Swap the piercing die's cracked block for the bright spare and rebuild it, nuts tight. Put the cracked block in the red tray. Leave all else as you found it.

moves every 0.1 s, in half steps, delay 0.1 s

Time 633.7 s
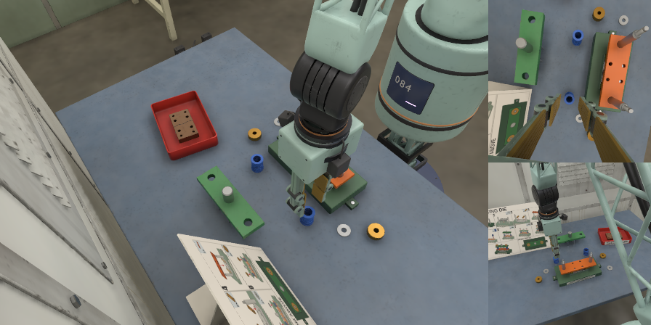C554 R524678348500600501580499560048e550481376

hold
hold
R500500500
hold
R500504500
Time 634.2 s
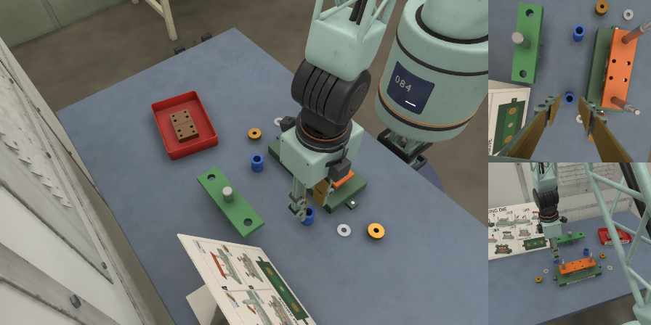C554 R525679348500600500580500560048e549482375

R500510500
R500524500
R500538500
R500546500
R500540500
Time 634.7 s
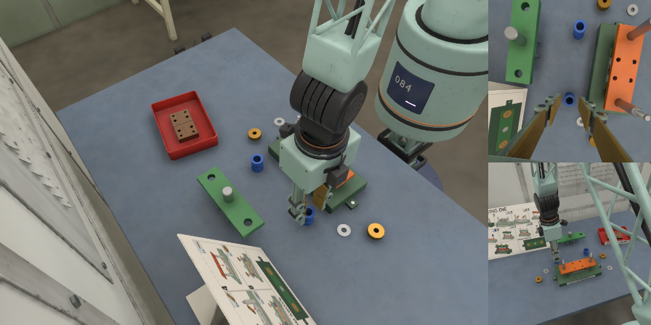C554 R525686348500600500580500560048e545488371

R500530500
R500516500
R500510500
hold
hold
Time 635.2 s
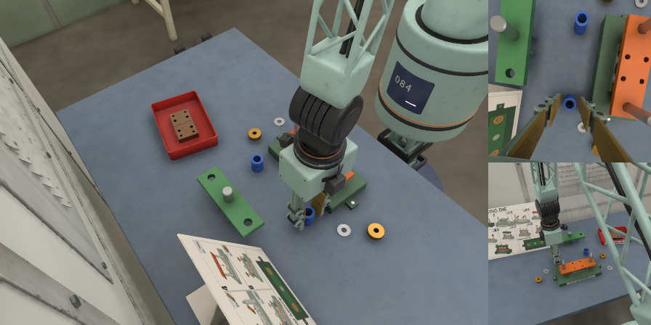C554 R525691348500600500580500560048e543491369

hold
R500500500500502500475
hold
R500500500500500500500
hold
hold
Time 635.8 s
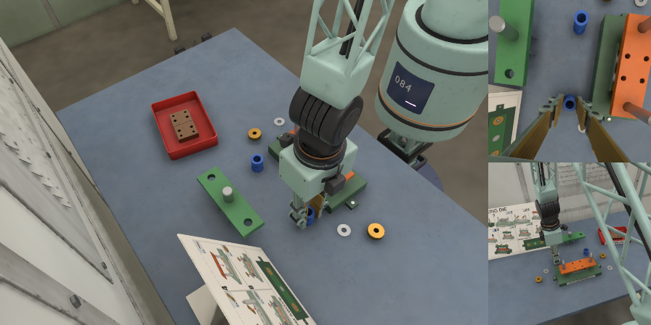C554 R525691348500600500581500559032e543491369

hold
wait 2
R500490500
R502476500
R504452504
R507430509
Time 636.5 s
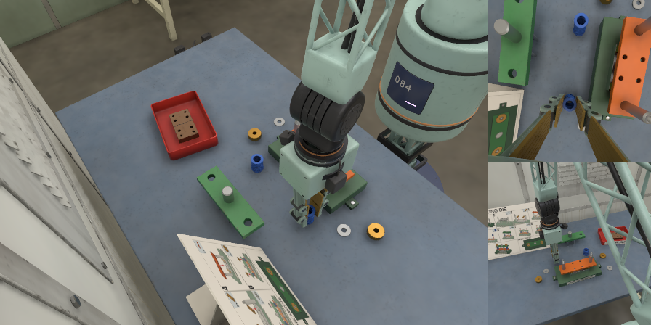C554 R525686348500600500581500559031e546487371

R516414518
R525410528
R534414535
R539418542
R543422546
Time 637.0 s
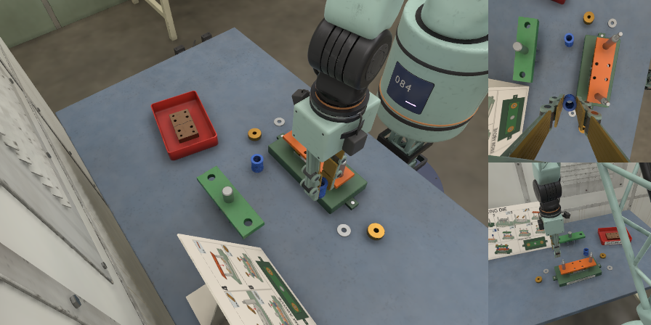C554 R531666355499600499581501559031e557472384

R545426550
R545440548
R541456544
R532482535
R525502526
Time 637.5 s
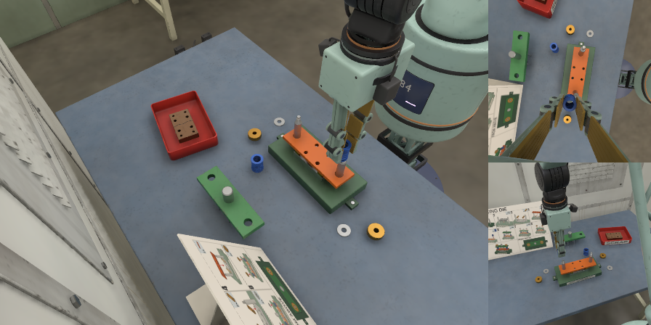C554 R542650366499600499581502559031e572457400

R514518515
R505518506
R500510502
R500504500
hold
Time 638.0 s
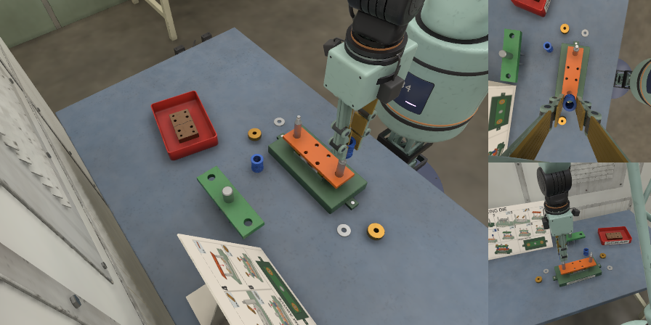C554 R544654369500600500581500559031e571458399

hold
R500508500
R500518500
R498528498
R500532500
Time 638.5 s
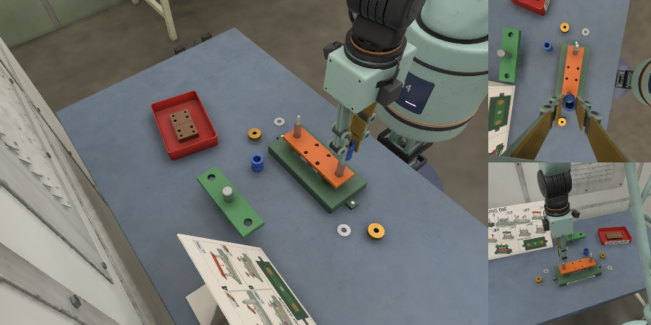C554 R544657369500600500581500559031e568460396

R500534500
R500536500
R500544500
R500552500
R500548500
